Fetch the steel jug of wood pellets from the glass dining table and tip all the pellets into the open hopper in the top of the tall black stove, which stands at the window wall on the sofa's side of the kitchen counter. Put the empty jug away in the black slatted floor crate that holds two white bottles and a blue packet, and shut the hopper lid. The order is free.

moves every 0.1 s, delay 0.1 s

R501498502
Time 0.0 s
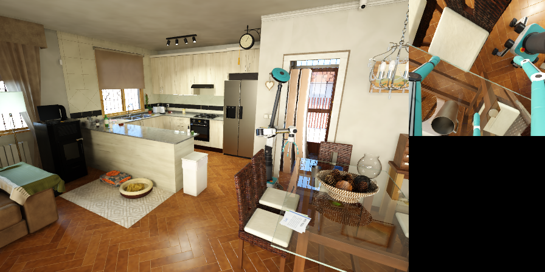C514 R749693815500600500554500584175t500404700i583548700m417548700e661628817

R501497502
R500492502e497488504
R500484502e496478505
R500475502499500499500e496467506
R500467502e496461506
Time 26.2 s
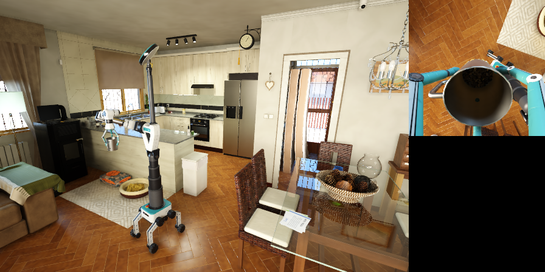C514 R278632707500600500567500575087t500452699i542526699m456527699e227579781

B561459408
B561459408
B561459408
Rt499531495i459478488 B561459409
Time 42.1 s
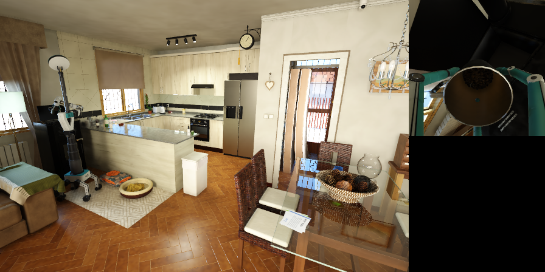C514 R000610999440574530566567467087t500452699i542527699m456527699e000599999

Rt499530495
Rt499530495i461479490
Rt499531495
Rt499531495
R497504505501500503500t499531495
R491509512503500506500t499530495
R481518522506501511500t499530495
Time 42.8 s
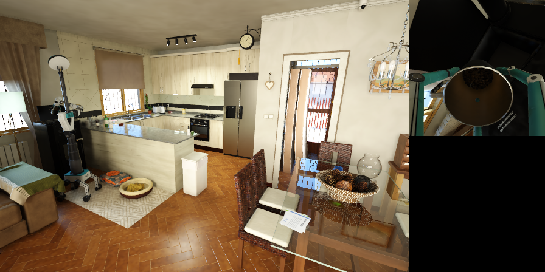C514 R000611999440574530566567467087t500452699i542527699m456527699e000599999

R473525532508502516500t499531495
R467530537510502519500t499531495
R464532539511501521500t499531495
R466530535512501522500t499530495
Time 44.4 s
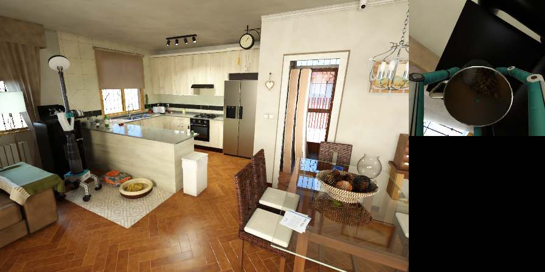C514 R000620999412495547496600502087t500452699i542527699m456527699e000622999

R498472503507499513500t499530495
R499474502507500512500t499530495
R500477501506500512500t499530495
R501478501506500512500t499530495
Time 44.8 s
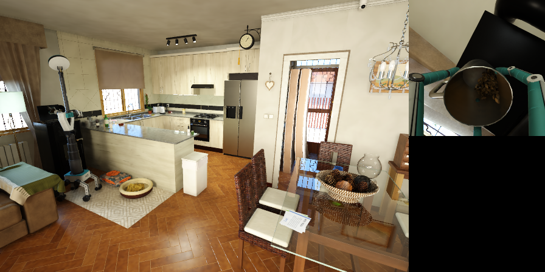C514 R000611999413482546484598508087t500452699i542527699m456527699e000623999

R502479501506500512500t499530495
R502480501507500512500t499530495
R502480500507500512500t499530495
R503481501506500512500t499530495
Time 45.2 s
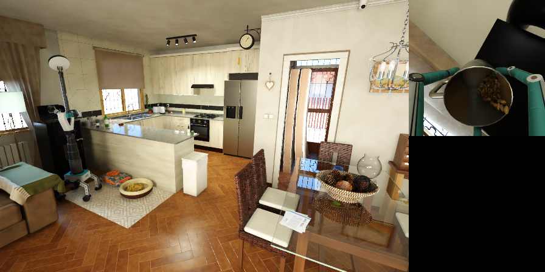C514 R000604999416468545472595515087t500452699i542527699m456527699e000625999

R502482500506499511500t499530495
R503484501505500510500t499530495
R503486500505500509500t499530495
R503489500504500507500t499530495
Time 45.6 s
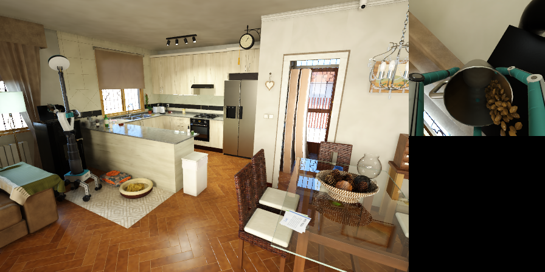C514 R000597999421456542461590521087t500452699i542527699m456527699e000625999

R503491499503500506500t499530495
Rt499530495i460480490
Rt499530495
Rt499530495
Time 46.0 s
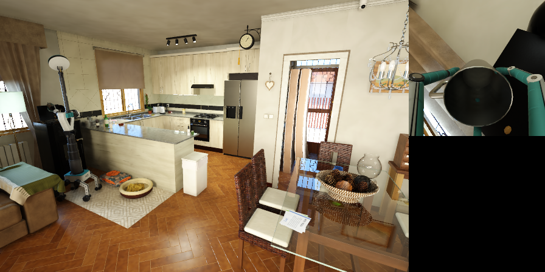C514 R000593999424449541455586524087t500452699i542527699m456527699e000625999

Rt499530495
Rt499530495
Rt499530495
Rt499530495
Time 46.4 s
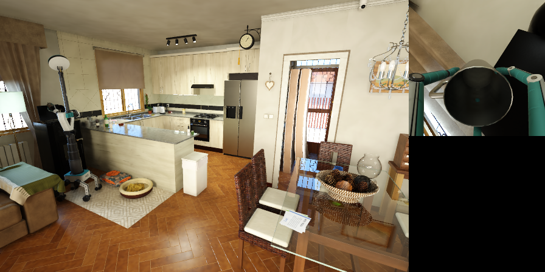C514 R000593999424449540455586524087t500452699i542527699m456527699e000625999

Rt499530495
Rt499530495
Rt499530495
Rt499530495
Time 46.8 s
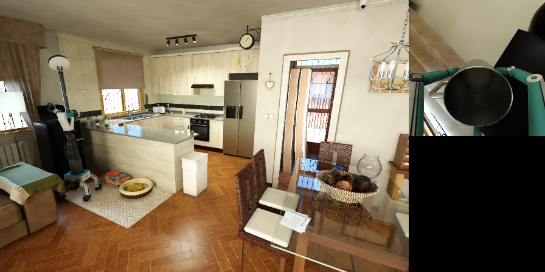C514 R000593999424449540455586524087t500452699i542527699m456527699e000625999

Rt499530495
R505503500498500496500t499530495
R509506498495500491500t499530495
R513510496491500484500t499530495
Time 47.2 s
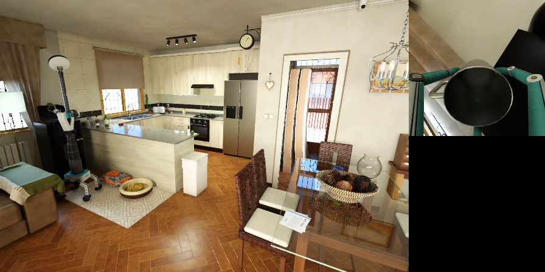C514 R000593999424449541455586524087t500452699i542527699m456527699e000625999

R517511492488500479500t499530495e528499512
R518511487487499477500t499530495
R517510478487499476500t499530495
R516509472487499476500t499530495
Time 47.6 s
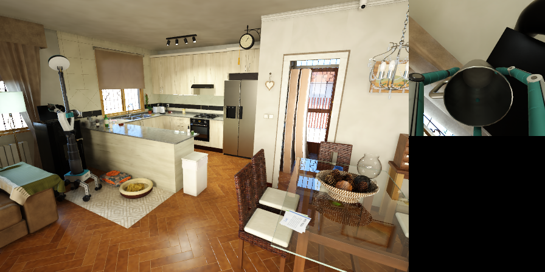C514 R000597999417469545472595514087t500452699i542527699m456527699e000624999

R516510467487499476500t499530495
R517511458486499473500t499530495
R519512449484499470500t499530495
R521511437483499467500t499530495
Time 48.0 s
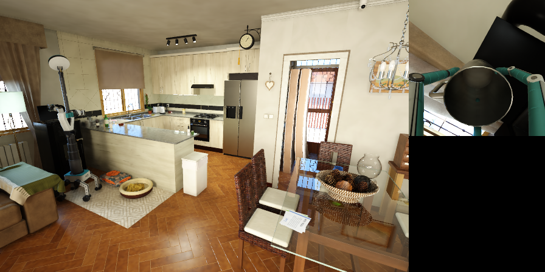C514 R000600999412496547496600501087t500452699i542527699m456527699e000617999

R522512427482498464500t499530495
R523513418483497464500t499530495
R524513414485496465500t499530495
R524512412487495469500t499530495e451483483
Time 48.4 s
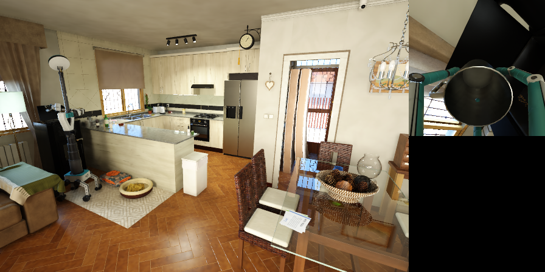C514 R000605999416533544529594484087t500452699i542527699m456527699e000611999

R524512412490494472500t499530495
R523511413492493475500t499530495
R522511413493493478500t498530495e452482476
R521511414494492480500t498530495e453483475
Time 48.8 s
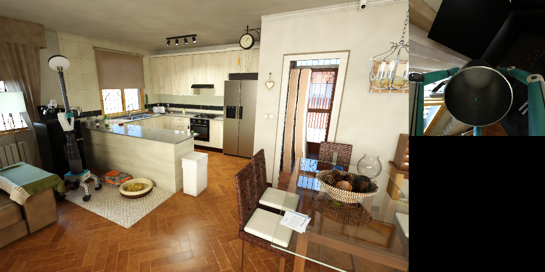C514 R000611999429561534557579477087t500452699i542527699m456527699e000607999

R521512414495492482500t498530495e454482473
R521513414496492483500t498530495
R521513414497491483500t498530495
R520512414497491484500t498530495
